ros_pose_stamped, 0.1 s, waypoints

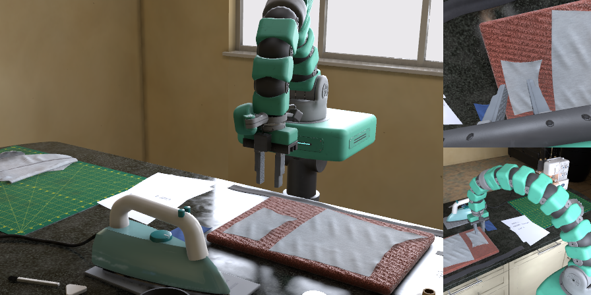R 603 222 107, -1 0 -100, -4 100 0, 34. Camera 1710 856 556, -79 -54 -28, -57 82 0
pose: {position: {x: 0.6026, y: 0.2217, z: 0.1069}, orientation: {x: 0.019, y: -1.000, z: 0.001, w: 0.005}}
gripper: {position: 0.0343}

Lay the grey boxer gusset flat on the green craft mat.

pose: {position: {x: 0.6030, y: 0.2218, z: 0.1055}, orientation: {x: 0.019, y: -1.000, z: 0.001, w: 0.004}}
